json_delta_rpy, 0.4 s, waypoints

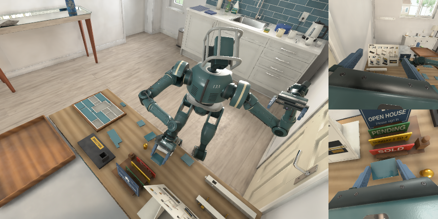R 606 -75 78, 58 -11 -80, -19 -98 0, 72. L 323 380 455, 95 -32 -7, -32 -93 -18, 110. Base. Camera 1057 99 936, -66 -26 -70, -45 89 9

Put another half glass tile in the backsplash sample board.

{"right": {"position": {"x": -18.1, "y": -162.7, "z": 40.5}, "rotation": {"roll": 0.2, "pitch": -0.1, "yaw": -1.8}, "grip": 0.58}, "left": {"position": {"x": -0.1, "y": -0.4, "z": 0.2}}, "base": {"forward": 0.0, "left": 0.1, "turn_left": 0.0}}
